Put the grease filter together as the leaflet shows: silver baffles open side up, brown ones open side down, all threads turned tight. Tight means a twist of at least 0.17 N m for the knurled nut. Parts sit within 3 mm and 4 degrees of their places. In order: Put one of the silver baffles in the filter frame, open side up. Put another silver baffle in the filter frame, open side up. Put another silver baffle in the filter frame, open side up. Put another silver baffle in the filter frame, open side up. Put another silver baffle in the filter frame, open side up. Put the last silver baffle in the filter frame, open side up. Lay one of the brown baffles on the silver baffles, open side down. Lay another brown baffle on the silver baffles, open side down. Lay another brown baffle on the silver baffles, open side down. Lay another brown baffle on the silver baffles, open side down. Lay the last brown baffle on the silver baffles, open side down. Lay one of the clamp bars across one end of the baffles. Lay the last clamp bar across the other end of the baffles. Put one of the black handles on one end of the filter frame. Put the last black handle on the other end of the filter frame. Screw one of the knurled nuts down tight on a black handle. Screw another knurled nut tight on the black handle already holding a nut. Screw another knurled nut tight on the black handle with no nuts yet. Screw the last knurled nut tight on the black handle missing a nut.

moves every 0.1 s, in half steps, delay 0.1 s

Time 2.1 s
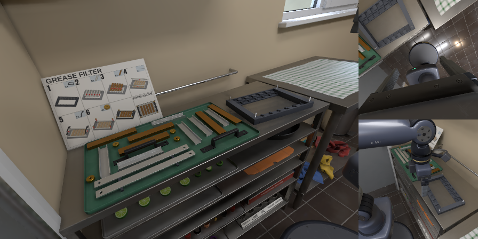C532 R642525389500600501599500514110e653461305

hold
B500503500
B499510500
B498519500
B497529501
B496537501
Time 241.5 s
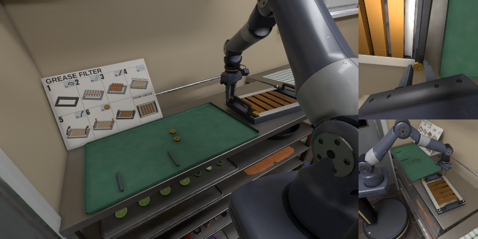C532 R554595442500600501430500428029e559496367

R500498497500392500500
R500498497500392500500
R501498499500390500500
R501498499500392500500
R501498499500392500500
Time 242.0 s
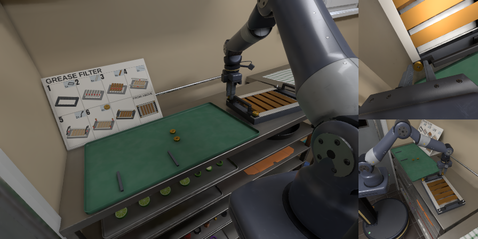C532 R554595442500600501536501407029e559496367

R500498497501390501500
R500498497501392501500
R501498499501392499500
R501500499501388499500
R501500499500392500500
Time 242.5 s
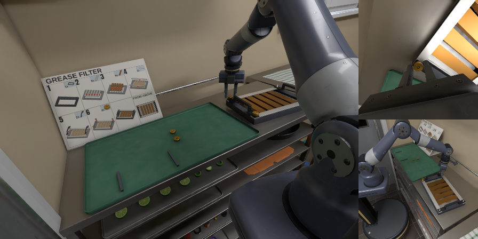C532 R554595442500600501597501475029e559495367

R501498499500392500500
R501498499500388500500
R500498497501390499500
R501498499501390499500
R501498499500390500500
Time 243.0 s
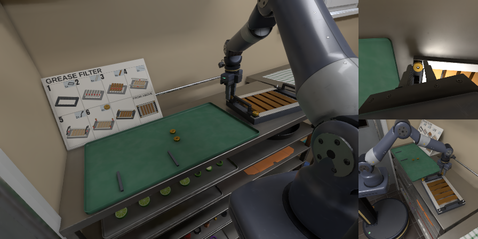C532 R554595442500600501570499572029e560496367

R501498499500392500500
R500498497500390500500
R500498497501392499500
R501498499501390499500
R501498499500392500500
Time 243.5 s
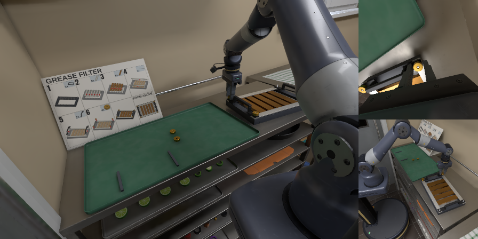C532 R554595442500600501473499596029e559496367

R501498499500392500500
R501500499500390500500
R500498497500398500500
R500498497500438500500
R501498499501480501500
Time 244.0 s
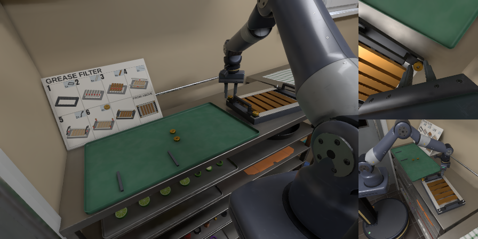C532 R554595442500600501405500530029e559496367

hold
R501498499500500500483
hold
hold
hold
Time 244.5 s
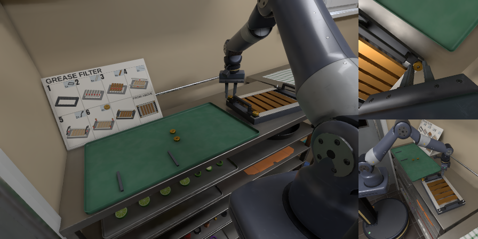C532 R554595442499600501404499528024e560496367

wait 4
R498500496
hold
hold
R498500496500546500500
R498500496500594500500
R498500496500610500500
R498500496499610501500
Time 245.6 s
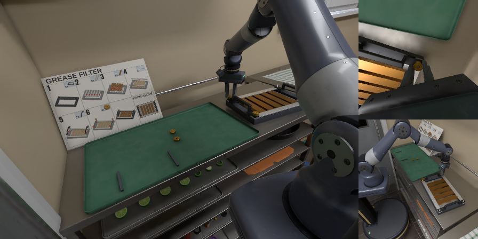C532 R554595442500600502426499567023e559495367

R498500496499612501500
R498500496499612501500
R497500497500610503500
R499500499500610503500
R499500499499612501500
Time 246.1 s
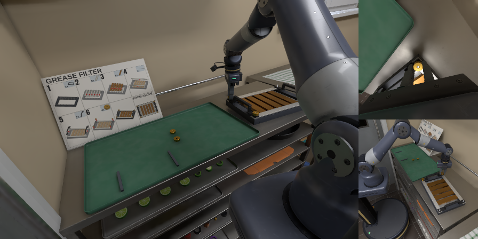C532 R554595442500600501520499598023e559495367

R499500499500612500500
R499500499500610500500
R499500499501612501500
R499500499501612501500
R499500499500610503500
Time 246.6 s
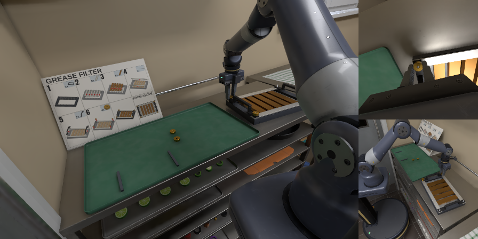C532 R554595442500600501595500530023e559495367

R499500499500608503500
R499500499500608500500
R499500499500610500500
R500500500501610501500
R501500499501608501500
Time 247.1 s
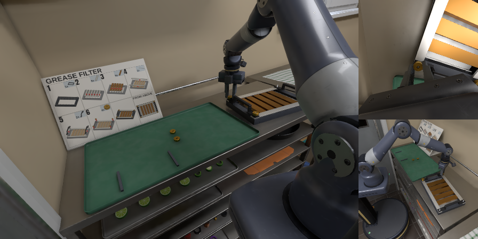C532 R554595442500600501567501426023e559496367

R501500499501612501500
R501500499501610501500
R500500497500612503500
R500500497501612501500
R500500497500602500510
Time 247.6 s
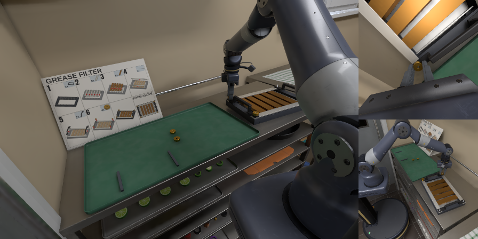C532 R554595442499600501479501402023e559496367

R500500497500564500506
R501498499
hold
R501498499500492500500
R501498499500454500500
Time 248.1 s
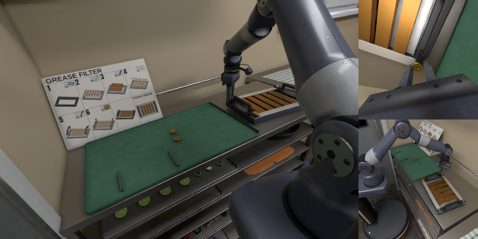C532 R554595442500600501444501417029e559495367

R501498499500412500500
R501498499500396500500
R501498499500392500500
R500498497500390500500
R500498497500390500500
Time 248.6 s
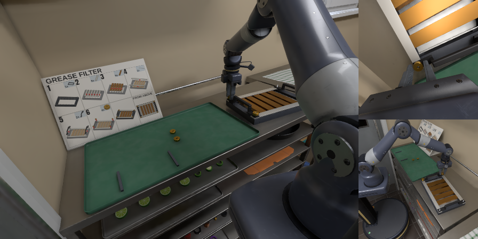C532 R554595442500600501526501403029e559496367

R501498499500390500500
R501498499500392500500
R501500499500390500500
R500498497501390501500
R500498497500392500500
